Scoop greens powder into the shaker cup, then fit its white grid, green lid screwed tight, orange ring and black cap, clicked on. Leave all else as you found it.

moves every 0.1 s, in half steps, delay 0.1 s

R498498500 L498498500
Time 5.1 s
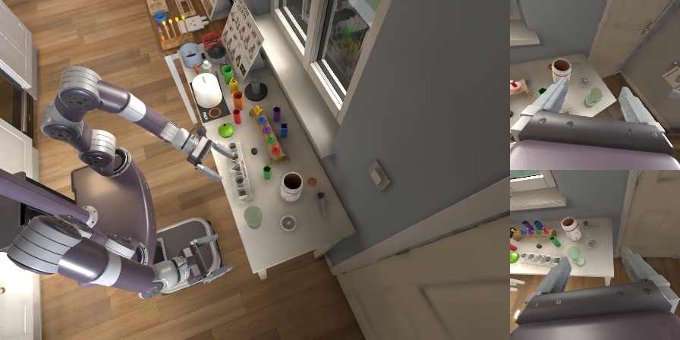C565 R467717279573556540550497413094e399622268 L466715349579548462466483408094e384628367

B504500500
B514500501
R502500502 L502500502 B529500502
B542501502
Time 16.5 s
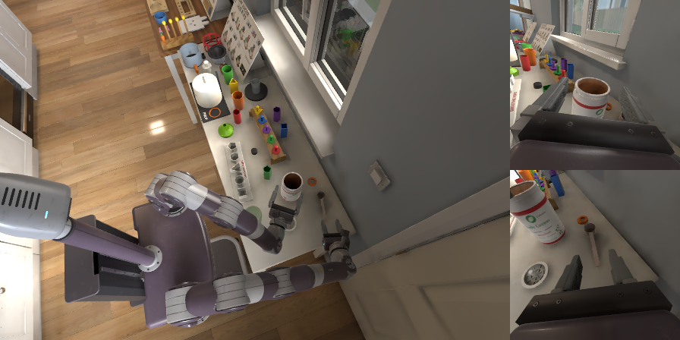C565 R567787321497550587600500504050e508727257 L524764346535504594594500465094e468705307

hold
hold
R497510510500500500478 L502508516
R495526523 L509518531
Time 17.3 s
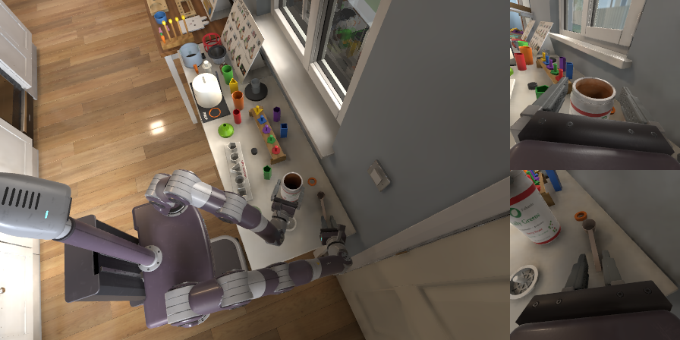C565 R566798329496551586600501504028e508738261 L528769357535504594594500465094e471709313

R498520502 L506502525
R498512500 L505502518
R498506498 L501500510
hold
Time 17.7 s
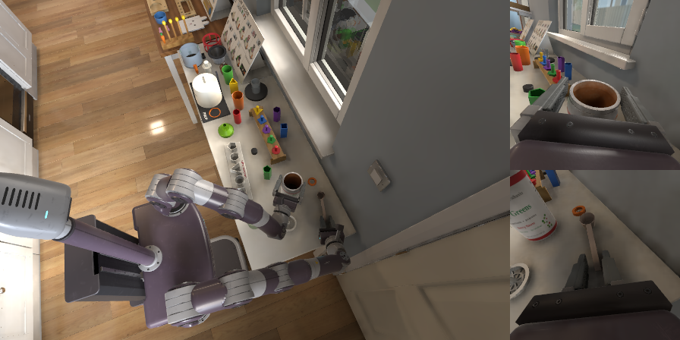C565 R566801329496550586600500504028e508742261 L529769361535504594594500465094e472710316

R496498501 L498498500
hold
R496496501500500500472 L498498500500500500460
L498498500500500500460
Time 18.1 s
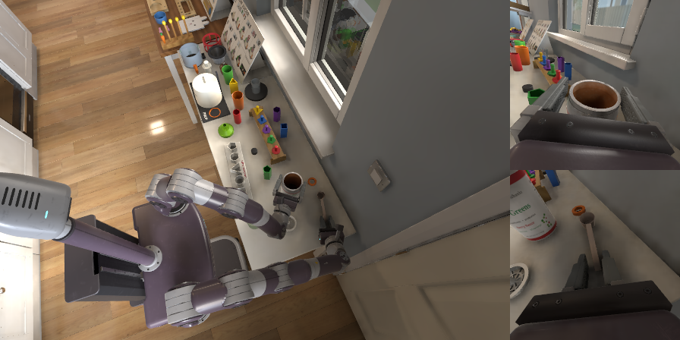C565 R566801329496550586600500504014e508742262 L529769361535504594594500465094e472710316

L498498500500500500460
L498498500500500498490
L498498500500500498490
L498498500500500500490
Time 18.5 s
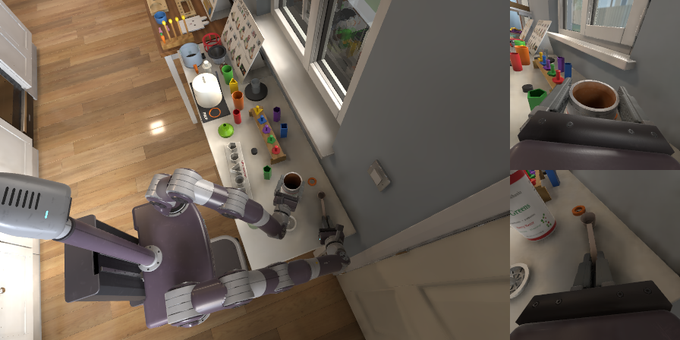C565 R566801329496550586600501504011e508742261 L529769361535504594594500465082e472710316

L498498500500500500490
hold
hold
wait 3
R496474499e514454502 L498478500e500502500
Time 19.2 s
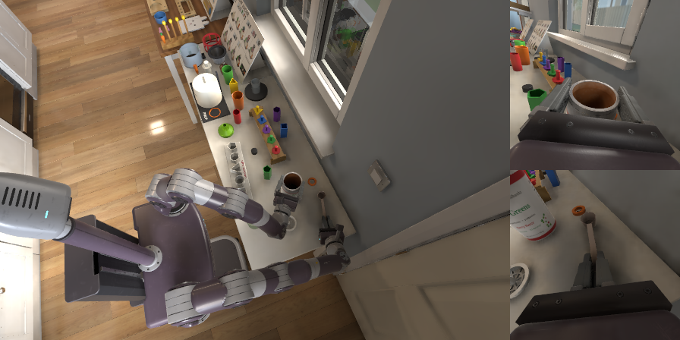C565 R566801329496550586600501504011e508742261 L529769361535504594594500465082e472710316

R493450491499502504500 L497456496
R483430468497510519500 L497432480
R469428442495518535500 L499424462
R465422424493522548500 L501430439
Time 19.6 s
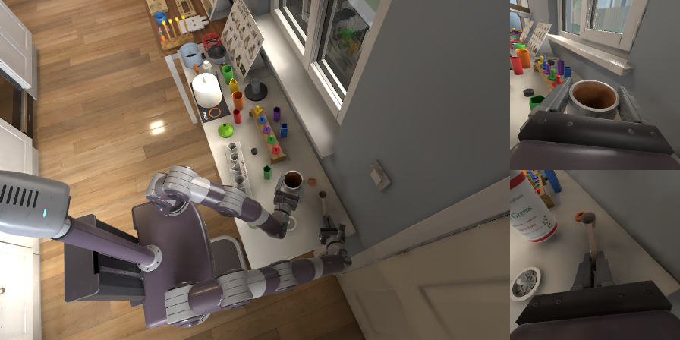C565 R564791325497551586600509499011e509721259 L530760358535504593594500465082e468701315

R462426419492524554500 L503448423502500500500
R462428419492526554500 L506468412506504501500
R460428419492526554500 L507484410513510504500
R460428419490526556500 L509490422526518510500
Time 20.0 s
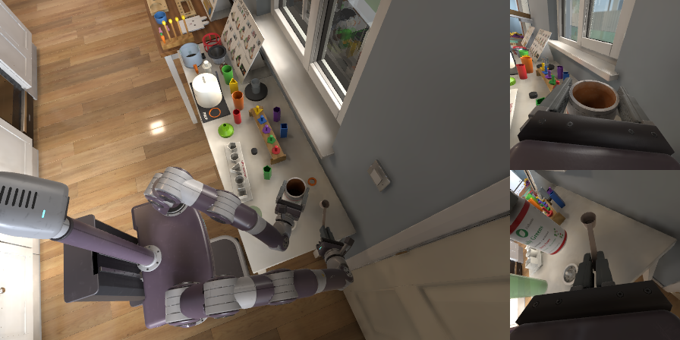C565 R557776308494554584588543479011e506700250 L531750342537502593593502463082e466700306

R460428419490526556500 L509492438538526515500
R460428421492524554500 L509492448543530516500
R460426419492526556500 L507492450543532516500
R462426419492526556500 L507492449543530518500
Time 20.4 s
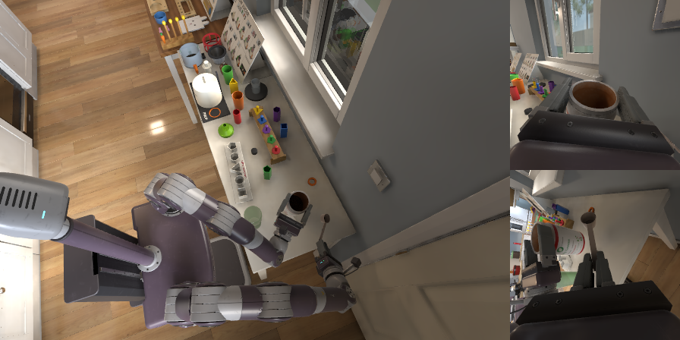C565 R550762291488556582560570461011e501685241 L533749328554483583584523450082e465705301

R462426419492526556500 L506494447543530518500
R462428419492526554500 L508494446543530516500
R462428419492526554500 L508496446541530516500
R462428421492526556500 L506496445541530518500
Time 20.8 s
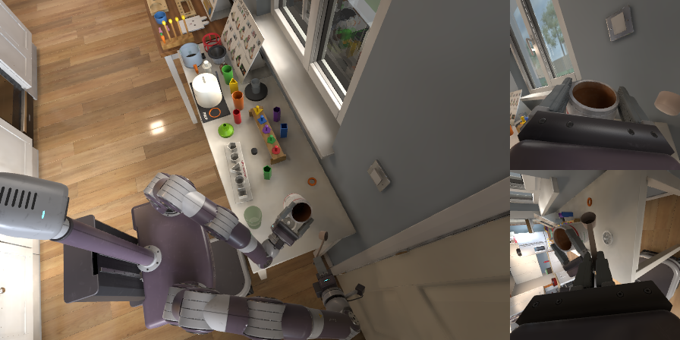C565 R543747273483556581521582447011e495675232 L535748317573469561568549445082e464707299

R462428421492524556500 L506496445543530518500
R462426421492524554500 L506496445543530516500
R465430424491524552500 L506498445543530516500
R475456453494520541500 L504498445541530516500
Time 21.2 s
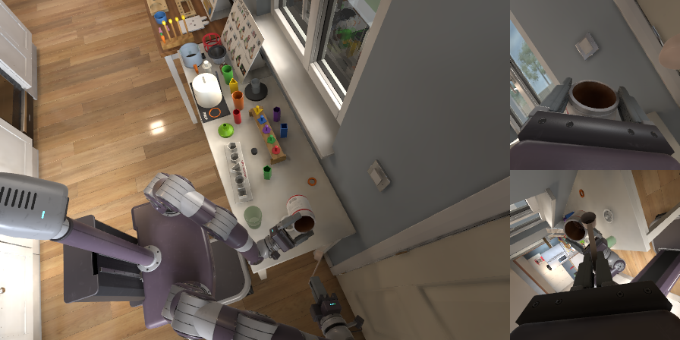C565 R536733256478554581479579442011e490668225 L537748304587465534548573451082e463705299

R488484486496514531500 L504500445543530518500
R497506510498506516500 L504504447543530518500
R503514520499502506500 L504510447543530518500
R502512514 L502514447541530516500
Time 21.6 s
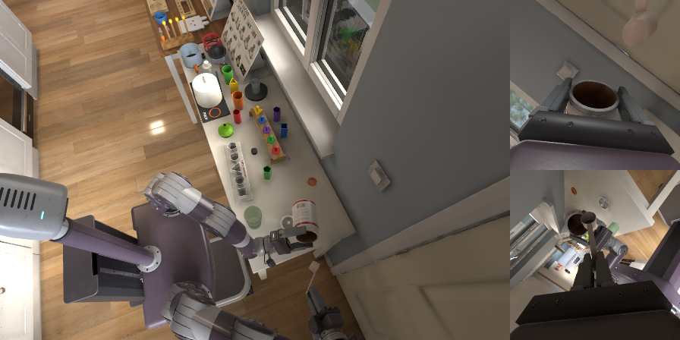C565 R534730253475552582460571443011e491669225 L538749292596471504529590468082e463701302

L501518451541530516500
R496498501 L500516460534524513500
L500512472526518510500
L500504486513510506500
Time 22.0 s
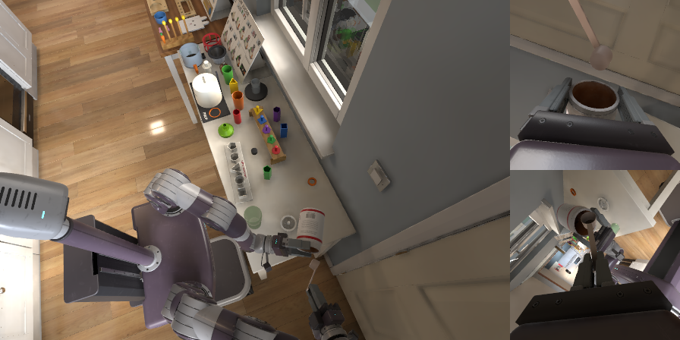C565 R534731254475552582459571443011e491669225 L539753282596483479515598489082e464697305

L499500496
hold
hold
L498498502488500504500
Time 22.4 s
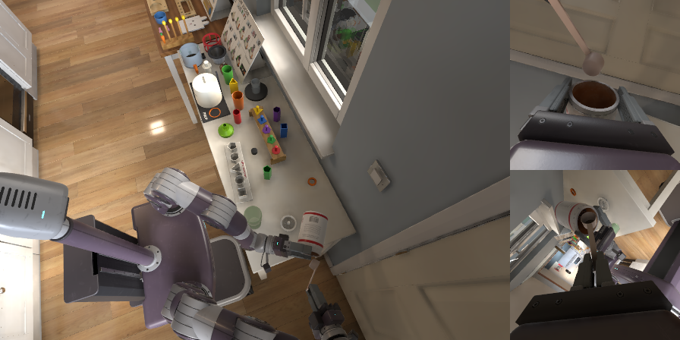C565 R534731254475552582459571443011e491669225 L539753281596486476512599492082e464696305

L498498502475500508500
L496498503461500512500
L496498503449500513500
L498498502444500516500
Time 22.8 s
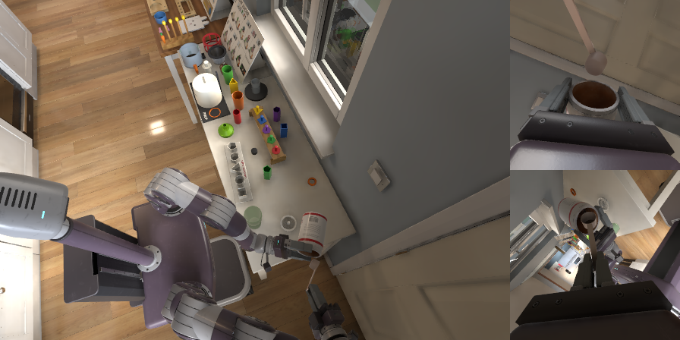C565 R534731254475552582459571443011e491669225 L539754281597488478505596471082e463696304

L498498500448500516500
L498498500457500512500
L496500503467498509500
L498498502482500505500
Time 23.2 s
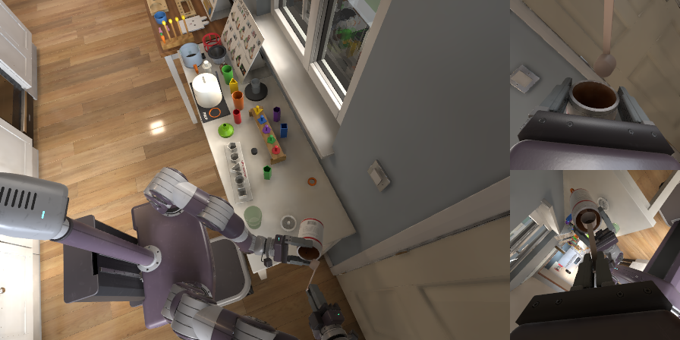C565 R534731254475552582459571443011e491669225 L539754281598491482496579439082e461694303

L498498500494500501500
hold
hold
hold
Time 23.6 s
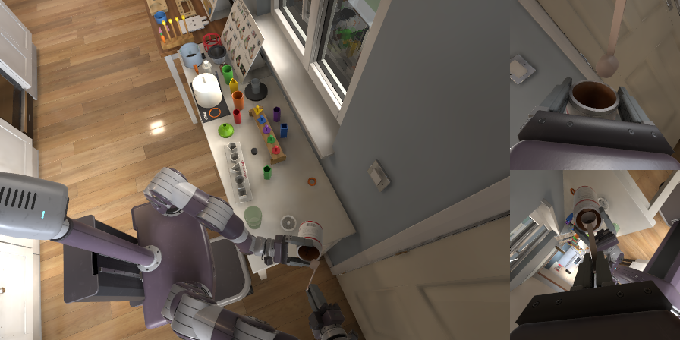C565 R534731254475552582459571443011e491669225 L539754281598492483495576435082e461695303

L496496503
hold
hold
hold
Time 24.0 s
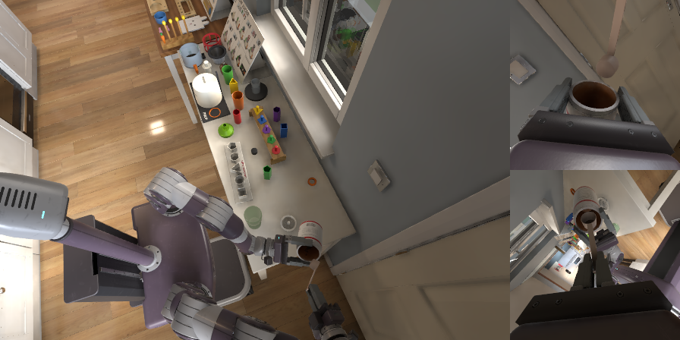C565 R534731254475552582459571443011e491669225 L539754281598492483495576435082e461694303

R496502513500502502500
R494506525499504506500
R491512538499506508500
R488514546499506510500
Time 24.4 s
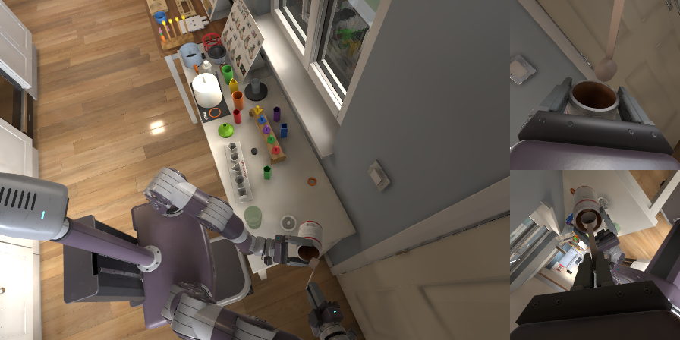C565 R534733257475551582456570443011e491669227 L539754281598492483495576435082e461694303

R492520554502508512500
R496528555502510514500
R502536556502510514500
R506542556502510514500
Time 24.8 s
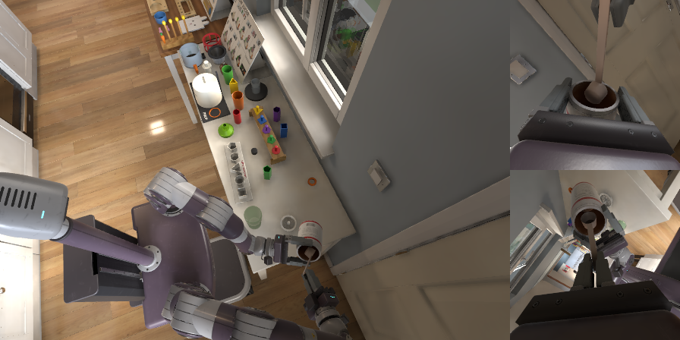C565 R533738268475548584447566447011e493671231 L539754281598492483495576435082e461694303

R508544553502510512500
R509542549501508510500
R509540547501506508500
R508538541499504508500
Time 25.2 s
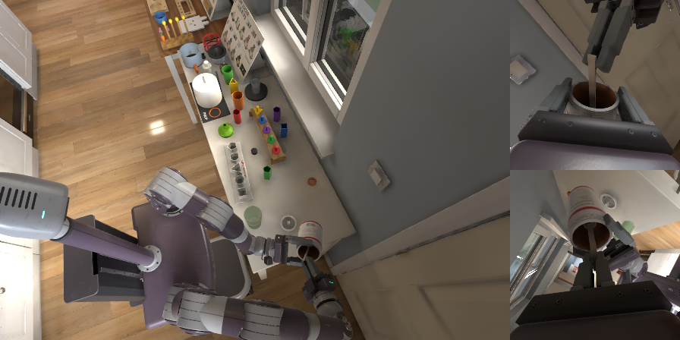C565 R535747279475545586438561451011e498677235 L539754281598492483495576435082e461694303

R507538535493500509500
R508532527487496508500
R504522516483486496500
R501512504483476480500
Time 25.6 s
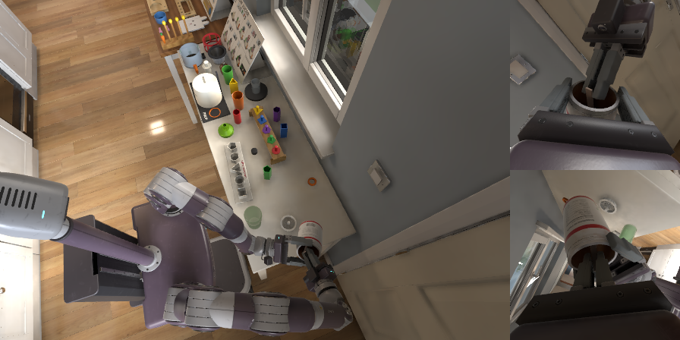C565 R537755286471548583436555446011e502682240 L539754281598492483495576435082e461694303

R498504498483470468500
R498500498485466464500
R498502498484464462500
R498502498486464462500
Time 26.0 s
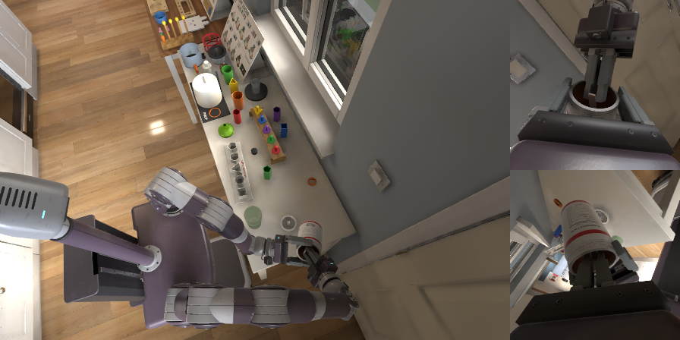C565 R537756286467563570463560429011e500679244 L539754281598492483495576435082e461694303

R498502498486466460500
R498500498488466459500
R498500498486466462500
R500500500486466462500
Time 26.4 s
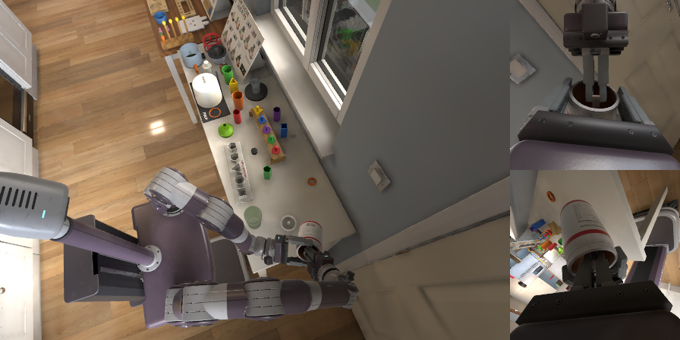C565 R537757285472577557500560420011e496673247 L539754281598492483495576435082e461694303

R500502500486468462500
R498502498486468460500
R498500498486466460500
R497498496486466462500
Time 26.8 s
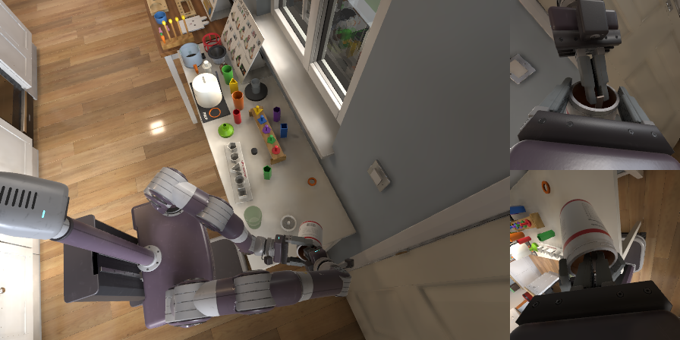C565 R537757285483588545535548420011e489668250 L539754281598492483495575435082e461694303

R499494494488464461500
R499488490491462463500
R498480484491458467500
R495472479492460473500
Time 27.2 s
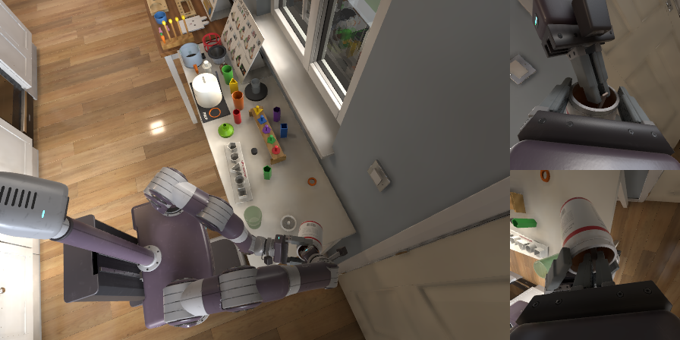C565 R538756284497593536567529431011e482663251 L539754281598491483495576435082e461694303

R491458467493466483500
R486448458495472493500
R483442452496478499500 L498498500
R480442448498484500500
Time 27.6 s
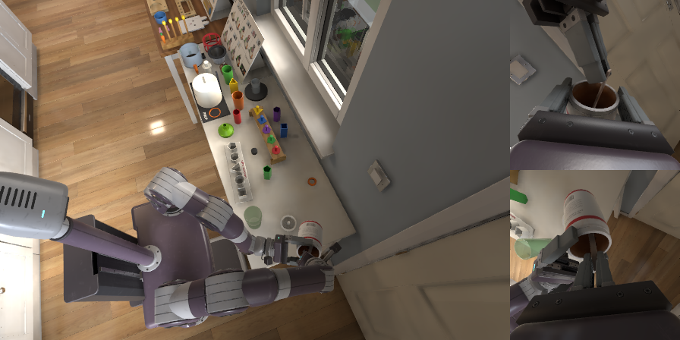C565 R536747276500595532584517449011e476658247 L539754281598492483495576435082e461694303

R480442444498490500500
R480442442500494502500
R480444442506498499500
R480446446511500494500
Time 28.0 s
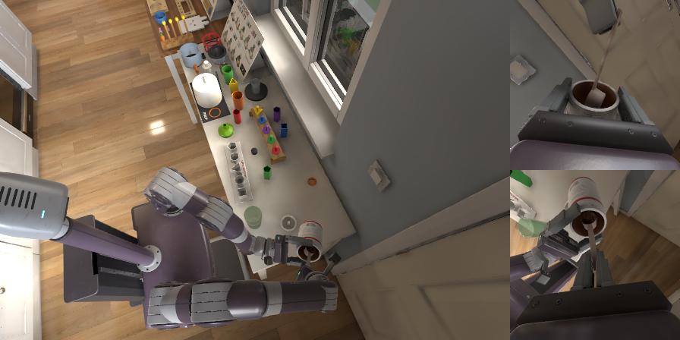C565 R533735264499595532588517455011e469653242 L539754281598492483495576435082e461694303

R481454454520500487500
R484462462528502482500
R488472471528502484500
R491480479520502487500
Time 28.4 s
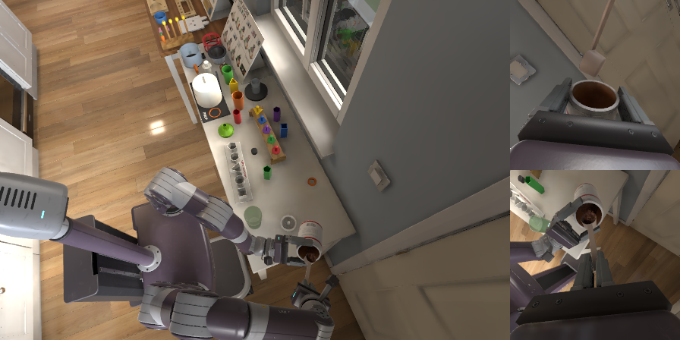C565 R530727254508588547589515457011e461651237 L539754281598492483495576435082e461694303

R495488491511502492500
hold
hold
hold
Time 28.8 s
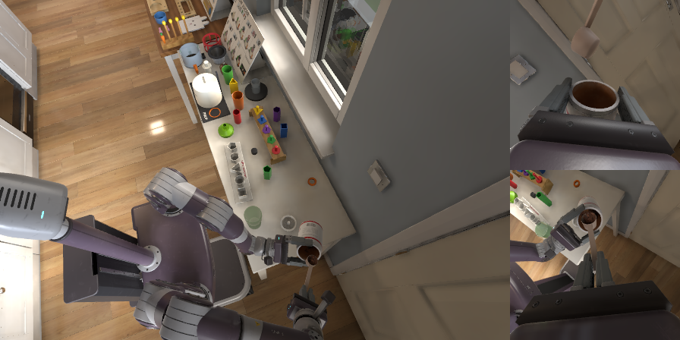C565 R529725252512584553589514457011e460650237 L539754281598492483495576435082e461694303

R498498500502498500500
hold
hold
R496498503
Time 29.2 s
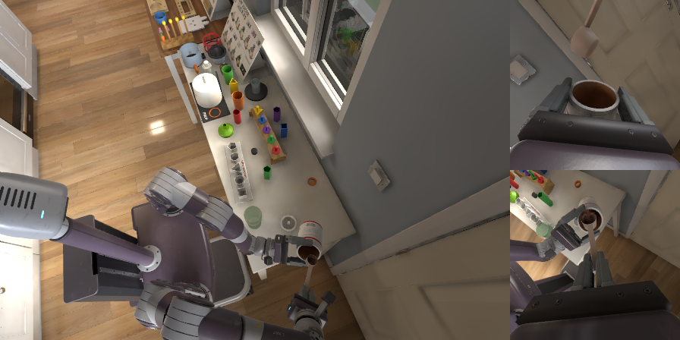C565 R529725252512584554590514458011e461651236 L539754281598492483495576435082e461694303

hold
hold
Re500502500 L497496523493492497500e505502495
L494494545487480494500
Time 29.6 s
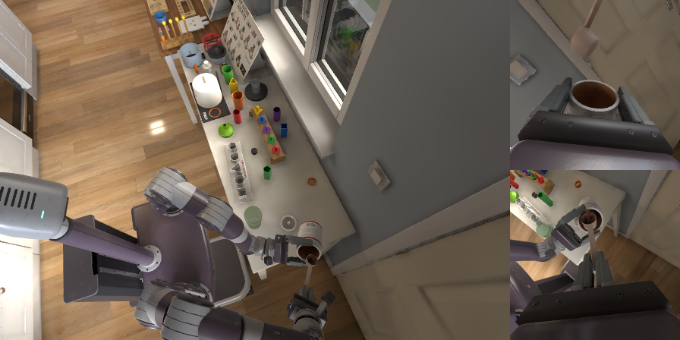C565 R529725252512584554590514458011e460651236 L539754282598491484496576435082e462694303

L492494570478470491500
L490492586474462488500
L490492596472458488500
L490492598470456488500
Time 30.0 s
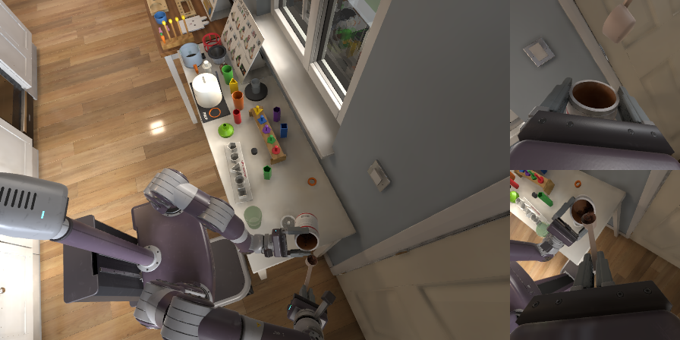C565 R529725252512584554590514458011e460651236 L538753297598484507516564425082e462697303

L488492599470454486500
L486494597470454486500
L484494597470456488500
L484496599470456488500
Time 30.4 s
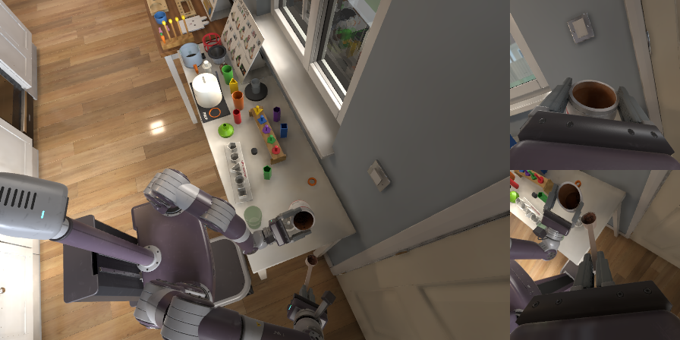C565 R529725252512584554590514458011e460651236 L536752316589481541545545423082e463698304

L482496600470454486500
L482498598470454486500
L481500596470456488500
L483506591470456488500
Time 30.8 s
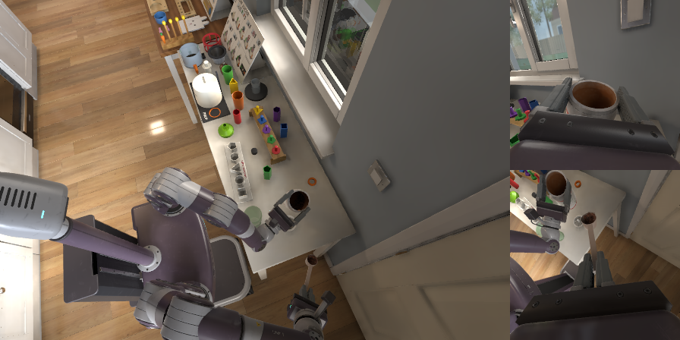C565 R529725252512584554590514458011e460651236 L533751337570486570571524434082e466697309

L482524585470456488500
L481542578470456488500
L484554561474462490500
L488558542478472491500
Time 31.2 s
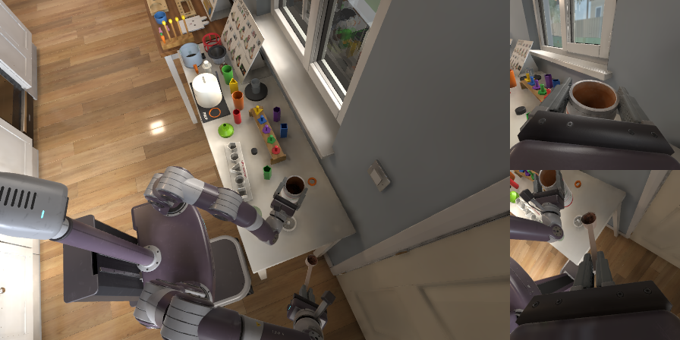C565 R529725252512584554590514458011e460651236 L530758354544498590590505456082e470702313

L491548522487484496500
L493538509496494499500
L496528501
L498520500
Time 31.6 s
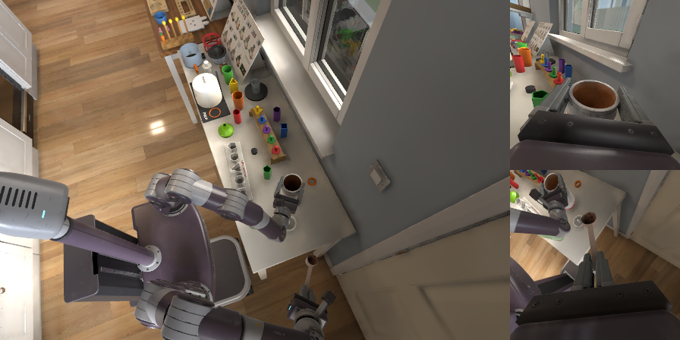C565 R529725252512584554590514458011e460651236 L529767358535503594594500465082e473709314

hold
L498502502
hold
hold
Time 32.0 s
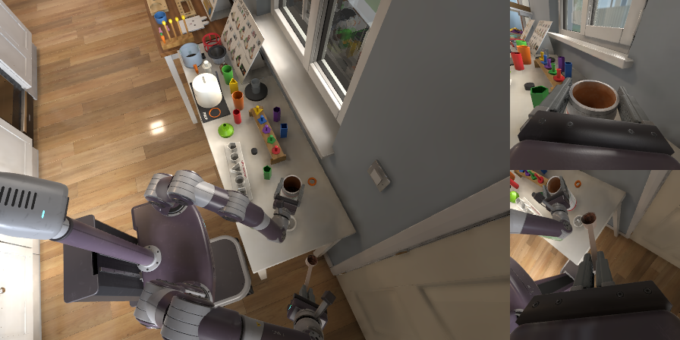C565 R529725252512584554590514458011e460651236 L529769357535504594594500465082e473710314

hold
hold
hold
hold
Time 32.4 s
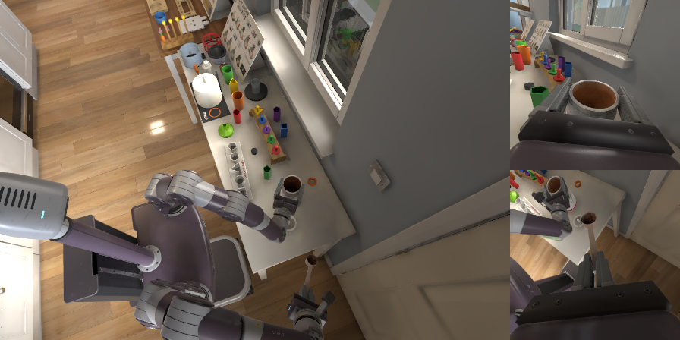C565 R529725252512584554590514458011e460651236 L529769357535504594594500465082e473710314

hold
R484504516498498500500 L498500500500500500512
R468510533498496498500 L496496503
R451514550495492497500 L496474503498500498500
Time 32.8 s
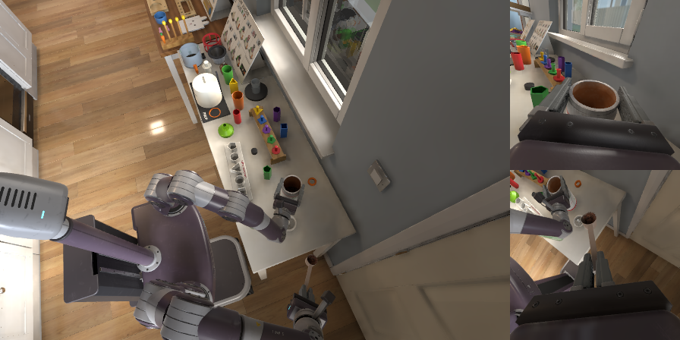C565 R528726254511584553590514459011e458650238 L529770357535504594594500465094e473710314

R440518559495490497500 L491448509498502498500
R434520564493488497500 L478432529493508505500
R435522566493488495500 L461430552486514512500
R435522568493488495500 L445444570478518517500
